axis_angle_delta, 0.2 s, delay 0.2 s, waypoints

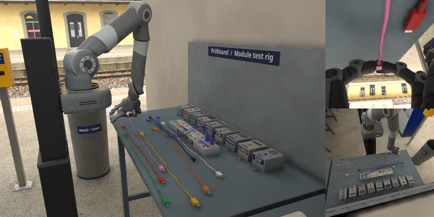R 338 389 46, -5 65 -76, -100 1 8, 10, tips 0 -19 156, 30 99 175, 0 14 160, -30 99 175. Base. Camera -35 -1163 554, 35 89 -28, 93 -38 -3

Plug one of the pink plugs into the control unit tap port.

position: 0.5 -0.1 1.2; rotation: 0.87 0.06 0.49 0.1; gripper: 0.0; thumb: 0.0 0.8 -0.4; index: 0.0 -0.4 0.1; middle: 0.0 -1.6 -0.9; ring: 0.0 -0.5 0.2
base: 0.0 0.0 0.0
